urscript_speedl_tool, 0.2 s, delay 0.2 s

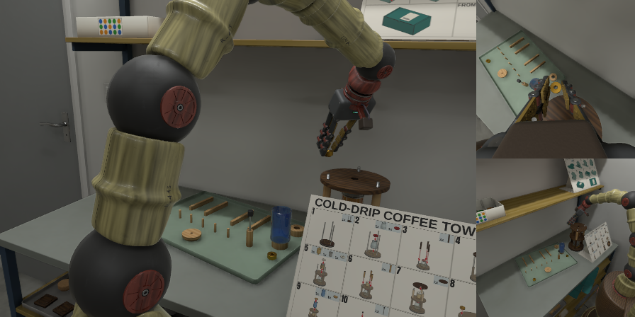R 252 245 983, -15 82 56, 97 1 25, 27. Base. Camera 1397, 1 28 96, 100 -2 0

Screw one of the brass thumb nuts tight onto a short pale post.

speedl(in_tool([-0.059, 0.113, -0.038, 0.02, -0.03, -0.02]), a=5)
rq_move(220)
set_base([0.000, 0.000, 0.00])
